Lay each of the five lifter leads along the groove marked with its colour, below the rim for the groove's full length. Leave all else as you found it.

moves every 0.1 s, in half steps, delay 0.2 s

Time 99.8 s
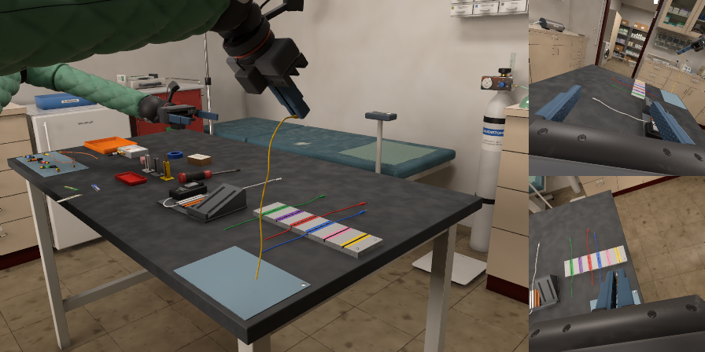C518 R514532423551576540562499422005e399508310 L455559576582507443443495418110e291518630

R530520527502500500500
R550536546
R563544557502500498500
R569548564
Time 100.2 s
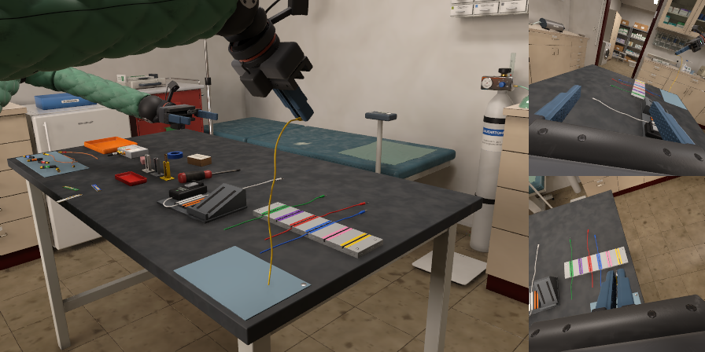C518 R519535426551576541562500422005e404511316 L455559576582507443443495418110e291518630

R571548564502502496500e555532589
R569548562e552534593
R569552562e552542599
R567560560500500496500
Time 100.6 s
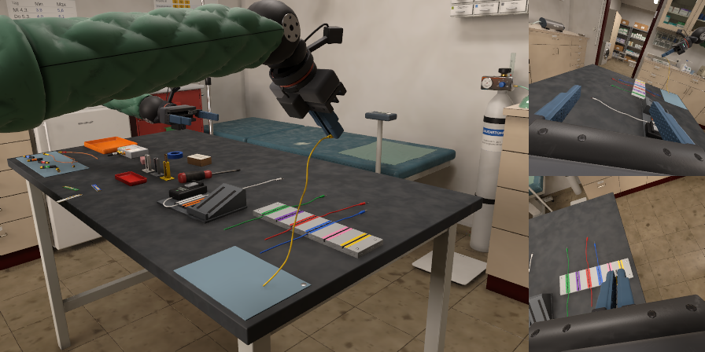C518 R534546440551575541562501422005e414517332 L455559576582507443443495418110e291518630

R563566559502500496500
R558572551
R552582547502500496500
R543590540
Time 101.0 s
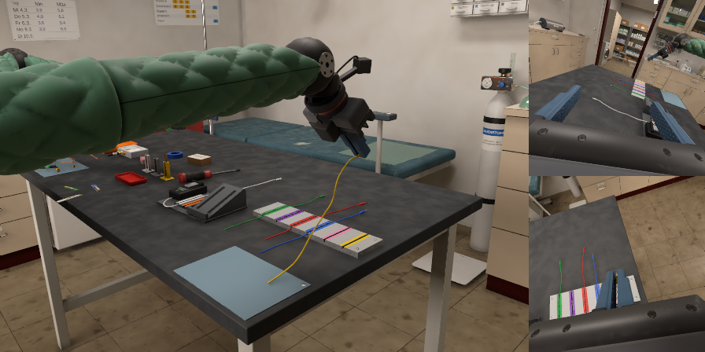C518 R548560452552575542562501422005e423527349 L455559576582507443443495418110e291518630

R535596535
R532596529500504496500
R532594525502508496500
R534574521505518492500
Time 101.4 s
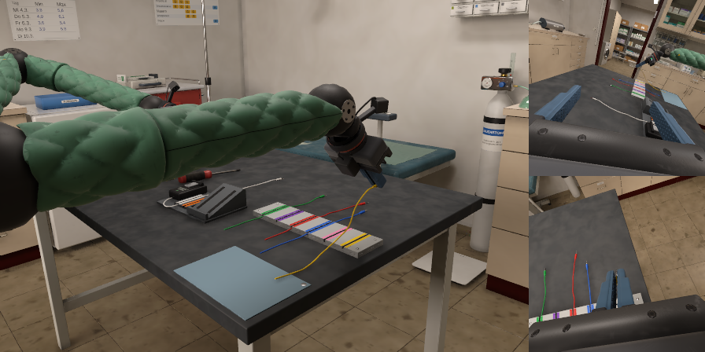C518 R557579460553574542562500422005e428539361 L455559576582507443443495418110e290518630

R539556517505528488500
R539534515505534486500
R535522513507534487500
R533514509507534487500
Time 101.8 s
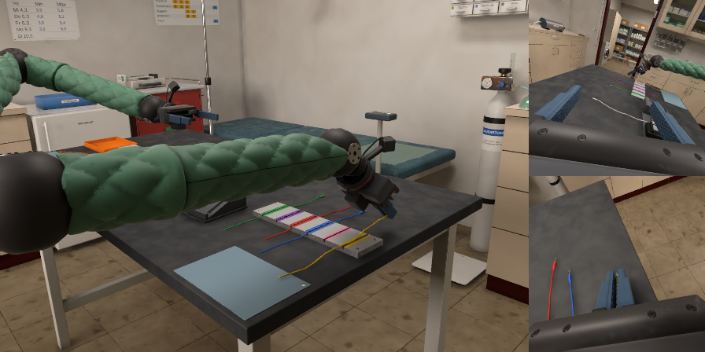C518 R566595465562569536550500414005e430545371 L455559576582507443443495418110e290518630

R526510506505530488500e500502570
R514504503503520492500
hold
hold
